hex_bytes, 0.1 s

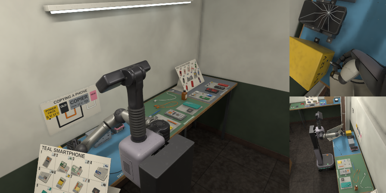R -531 882 888, -92 39 -8, 32 84 44, 2, tips 15 28 90, 16 46 91, 5 38 52, -8 37 47. Base. Camera 917, -2 44 90, 100 5 0

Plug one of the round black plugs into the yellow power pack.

80C80780E800800800FF3800800800800800800800800800800800800800800800
